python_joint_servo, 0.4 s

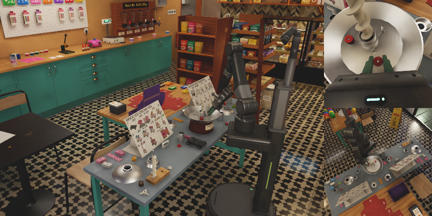R joints 58 42 110 69 40 44, 342 -241 137, 59 19 -79, 31 -95 0, 27. Torso joints 531. Base. Camera 130 1826 1093, 26 -87 -41, -96 -29 0
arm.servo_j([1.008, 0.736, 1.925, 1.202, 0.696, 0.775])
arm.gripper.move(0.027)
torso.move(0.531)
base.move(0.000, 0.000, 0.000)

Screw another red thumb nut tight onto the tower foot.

arm.servo_j([1.007, 0.730, 1.932, 1.216, 0.684, 0.783])
arm.gripper.move(0.044)
